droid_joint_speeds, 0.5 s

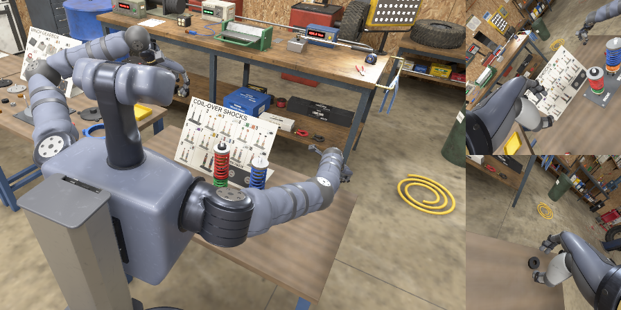R joints 69 32 -75 35 54 -46 39, 745 -430 807, 0 0 -100, 90 -44 0, 47, tips 15 15 124, 24 78 125, 6 78 125, -10 40 66, -21 39 60. L joints 114 52 -82 109 95 -78 31, 501 161 1181, 0 0 -100, -86 50 0, 46, tips 15 -16 124, 24 -77 125, 6 -77 125, -10 -40 66, -22 -39 59. Torso joints 670. Base. Camera -372 -400 1687, 75 29 -60, 39 -92 5

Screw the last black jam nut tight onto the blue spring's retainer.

[-0.03, -0.06, 0.01, -0.11, 0.01, 0.07, -0.04, 0.51, 0.000, 0.000, 0.000, 0.000, 0.000, 0.000, 0.000, 0.000, 0.000, 0.000, 0.000, 0.000, 0.000, 0.000, 0.000, 0.00, 0.00, 0.00, 0.00, 0.00, 0.00, 0.00, 0.53, 0.000, 0.000, 0.000, 0.000, 0.000, 0.000, 0.000, 0.000, 0.000, 0.000, 0.000, 0.000, 0.000, 0.000, 0.000, 0.000, 0.000, 0.000, 0.000]
